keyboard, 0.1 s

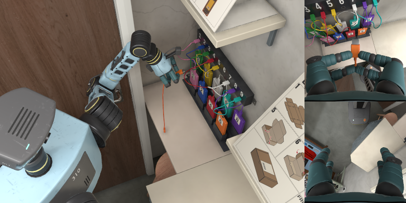R -129 675 122, 0 100 0, 49 0 87, 112, tips 19 -66 131, 19 66 131, -19 66 131, -19 -66 131. L 34 856 750, 52 85 7, 11 2 -99, 9, tips 19 12 107, 19 -13 107, -19 -6 108, -19 5 108. Base. Camera 1240, -5 80 60, 100 6 0

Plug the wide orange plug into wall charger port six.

L> x9
